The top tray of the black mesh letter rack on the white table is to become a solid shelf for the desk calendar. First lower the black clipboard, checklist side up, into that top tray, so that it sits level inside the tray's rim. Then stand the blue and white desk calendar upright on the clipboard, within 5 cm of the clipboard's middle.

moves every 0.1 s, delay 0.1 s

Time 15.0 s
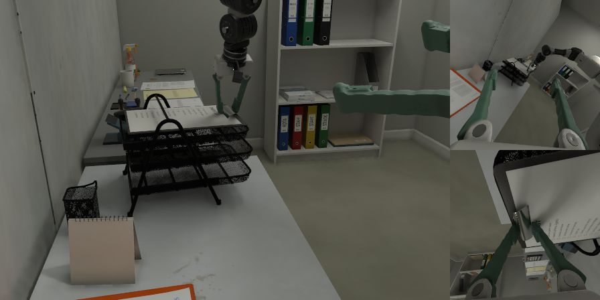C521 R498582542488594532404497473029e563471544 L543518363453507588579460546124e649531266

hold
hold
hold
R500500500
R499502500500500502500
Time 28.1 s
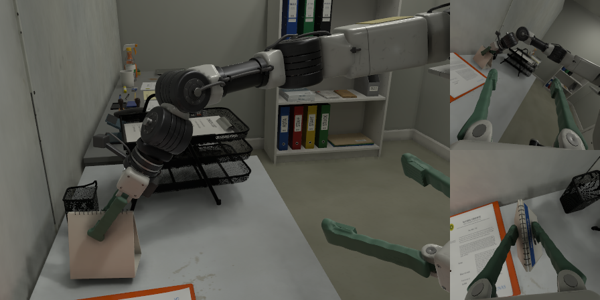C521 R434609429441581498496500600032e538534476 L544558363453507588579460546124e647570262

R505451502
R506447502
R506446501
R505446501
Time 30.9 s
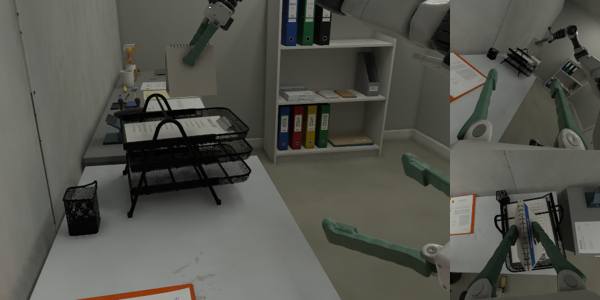C521 R473546533443581483473501596032e582503568 L544558363453507588579460546124e647570262

R497531501e503510504
R496531499501500500500e502509503
R497530499
R498529500
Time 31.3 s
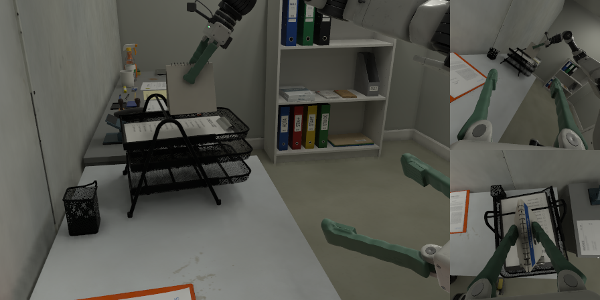C521 R472558533444581484472500596032e582507570 L544558363453507588579460546124e647570262

R498522499
R498515499
R499508499
R500502500
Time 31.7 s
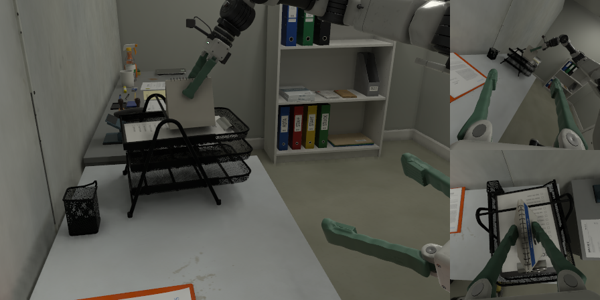C521 R471567533444581484472500596032e583511570 L544558363453507588579460546124e647570262

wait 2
R500500500
R500502500
R501504500
R501505501
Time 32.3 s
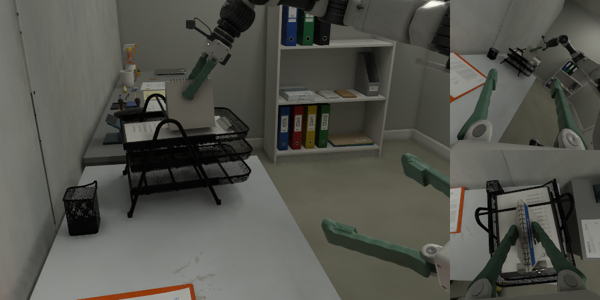C521 R471568533444581484472500596032e583511571 L544558363453507588579460546124e647570262

R501505501
R501505501
R501505501
R500506501
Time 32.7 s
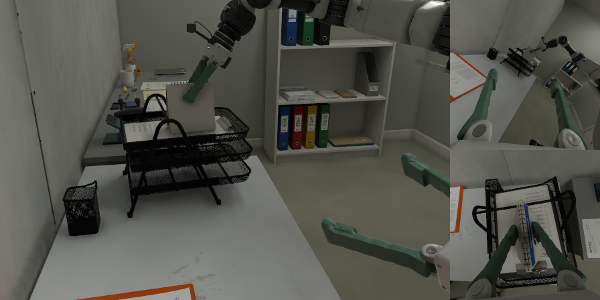C521 R471570533444581484472500596032e583512571 L544558363453507588579460546124e647570262

R500505500
R500500500
hold
hold
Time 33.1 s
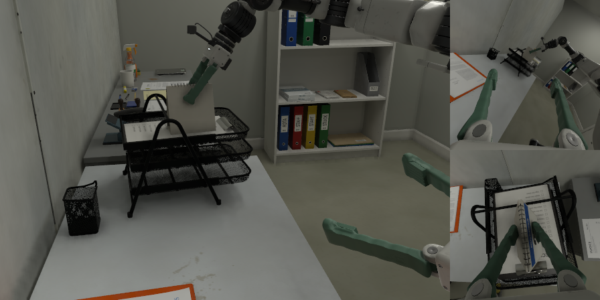C521 R471571533443581484472499596032e583512571 L544558363453507588579460546124e647570262

hold
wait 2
R500500500500500500540
R500500500499500500540
R500500500499500500540
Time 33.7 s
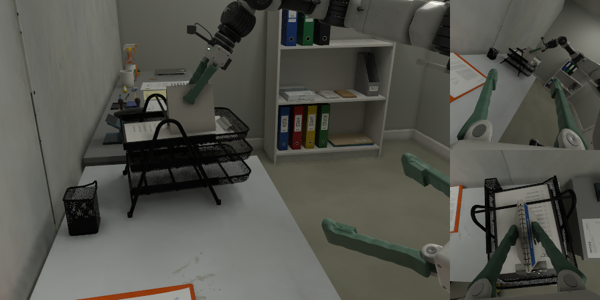C521 R471571533443581484472500596035e583513571 L544558363453507588579460546124e647570262

R500500500500500500540
R500500499500500500540
R500500499500500500540
R500500500
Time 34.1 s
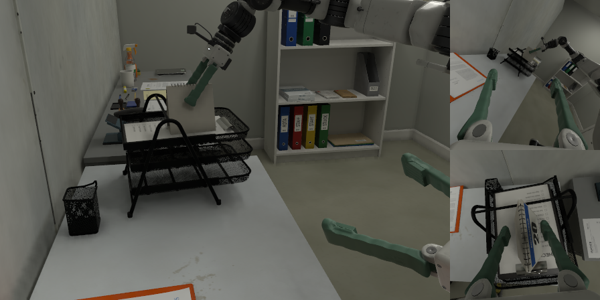C521 R471571533443581484472500596073e583513571 L544558363453507588579460546124e647570262

hold
hold
hold
R501498500
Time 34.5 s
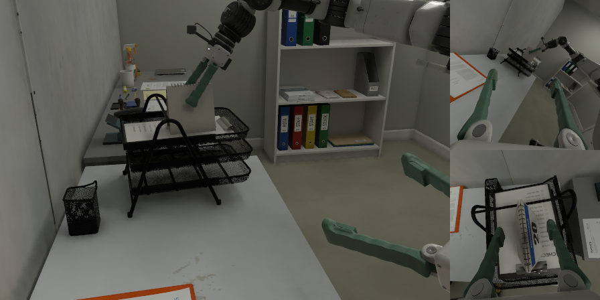C521 R471571533443581484472500596100e583513571 L544558363453507588579460546124e647570262

R504491501
R509483503
R514474504
R520468505
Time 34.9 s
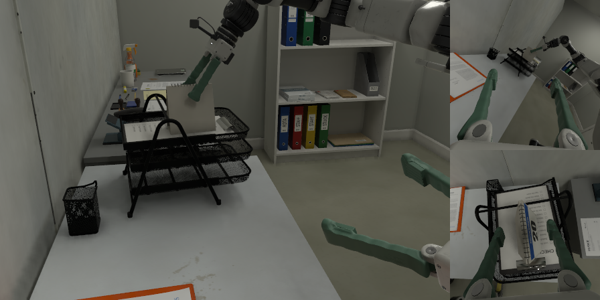C521 R475564534443581484472500596100e586511572 L544558363453507588579460546124e647570262

R526465507
R529467508
R530473509
R527480507
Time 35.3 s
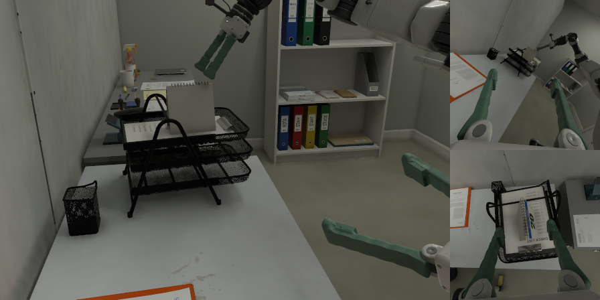C521 R487550538443580484473500596100e594510576 L544558363453507588579460546124e647570262

R519487505
R511492504
R505497501
hold
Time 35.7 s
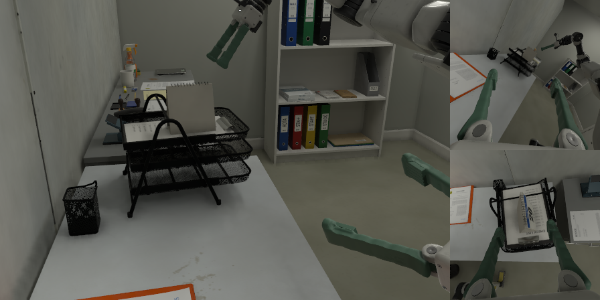C521 R493546540443581484473500596100e597510578 L544558363453507588579460546124e647570262

R500500500
hold
hold
hold
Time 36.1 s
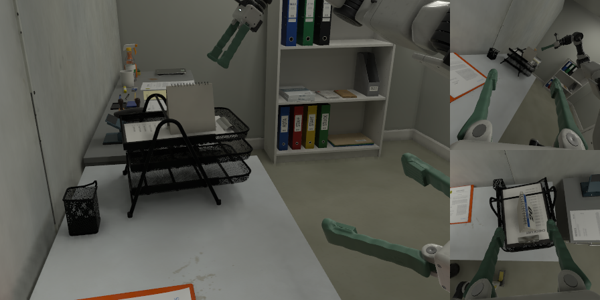C521 R493546540443581484472500596100e597510577 L544558363453507588579460546124e647570262

hold
hold
hold
hold
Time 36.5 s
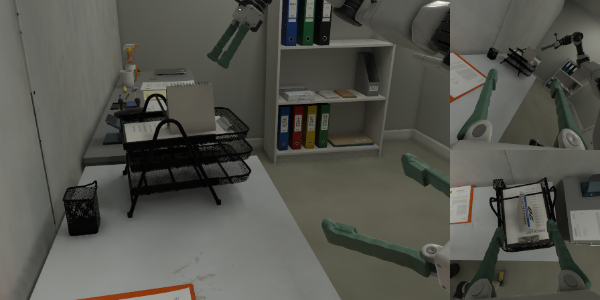C521 R493546540443581484472500596100e597510577 L544558363453507588579460546124e647570262

done
